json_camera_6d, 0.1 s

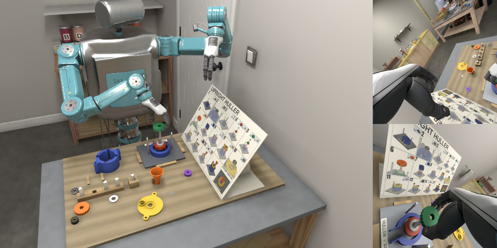R -123 7 1253, -2 84 55, 85 30 -43, 51, tips 15 13 124, 24 79 125, 6 80 125. L 88 -204 1090, -1 83 56, 14 -55 82, 68, tips 15 -5 124, 23 -88 126, 7 -88 125. Base. Camera 881, 1 -83 -55
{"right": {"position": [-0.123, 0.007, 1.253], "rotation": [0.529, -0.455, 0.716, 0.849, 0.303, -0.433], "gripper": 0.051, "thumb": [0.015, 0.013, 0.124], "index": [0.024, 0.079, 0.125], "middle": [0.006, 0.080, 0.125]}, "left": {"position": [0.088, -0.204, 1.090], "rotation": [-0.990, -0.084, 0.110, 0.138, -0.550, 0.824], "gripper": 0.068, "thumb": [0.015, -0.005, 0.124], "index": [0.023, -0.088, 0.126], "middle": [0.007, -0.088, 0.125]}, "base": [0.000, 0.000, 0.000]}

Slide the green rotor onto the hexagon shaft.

{"right": {"position": [-0.124, 0.022, 1.263], "rotation": [0.521, -0.458, 0.720, 0.853, 0.299, -0.427], "gripper": 0.037, "thumb": [0.016, 0.030, 0.122], "index": [0.023, 0.070, 0.124], "middle": [0.006, 0.071, 0.123]}, "left": {"position": [0.088, -0.204, 1.090], "rotation": [-0.990, -0.084, 0.110, 0.138, -0.550, 0.824], "gripper": 0.068, "thumb": [0.015, -0.005, 0.124], "index": [0.023, -0.088, 0.126], "middle": [0.007, -0.087, 0.125]}, "base": [0.000, 0.000, 0.000]}
